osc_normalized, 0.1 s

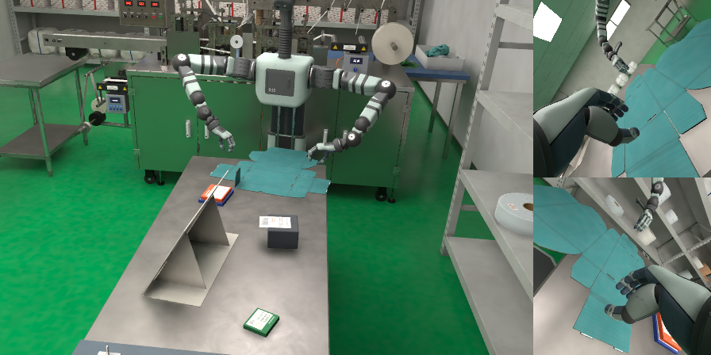R 338 -195 893, -3 11 -99, 20 97 10, 31, tips 13 18 104, 18 61 105, 3 61 105, -10 61 102. L 350 237 903, 7 -40 -91, -10 91 -41, 31, tips 12 -18 104, 18 -61 105, 3 -61 105, -10 -62 102. Base. Camera 2410 543 1814, -87 -23 -44, -27 96 3

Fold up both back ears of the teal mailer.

[-0.105, 0.075, -0.100, 0.088, -0.030, 0.081, 0.24, 0.000, 0.000, 0.000, 0.000, 0.000, 0.000, 0.000, 0.000, 0.000, 0.000, 0.000, 0.000, -0.102, 0.000, -0.121, 0.049, 0.009, -0.071, 0.22, 0.000, 0.000, 0.000, 0.000, 0.000, 0.000, 0.000, 0.000, 0.000, 0.000, 0.000, 0.000, 0.000, 0.000, 0.000]
